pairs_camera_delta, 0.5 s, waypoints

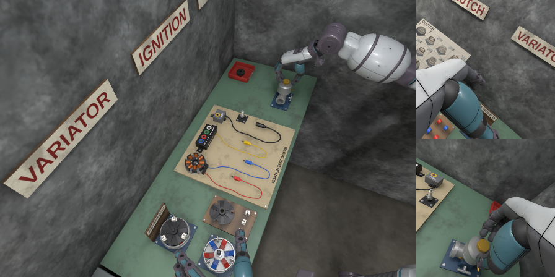R 348 -260 1132, 6 58 81, -84 -41 36, 36, tips 21 29 153, 34 86 155, 9 85 154. L 7 243 572, -28 -39 88, 94 -29 17, 119, tips 21 13 152, 30 -130 154, 6 -130 154. Base. Camera 921, -7 -58 -81

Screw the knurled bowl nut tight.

R: position x=-1 y=-2 z=+0 rotation rx=-2.8 ry=-29.7 rz=-40.0 grip=-1 thumb thumb_x=+0 thumb_y=+1 thumb_z=+0 index index_x=+0 index_y=-1 index_z=+0 middle middle_x=+0 middle_y=+0 middle_z=+0 | L: position x=+0 y=+0 z=+0 rotation rx=-0.1 ry=+0.0 rz=-0.1 | base forward=+0 left=+0 turn_left=+0.0
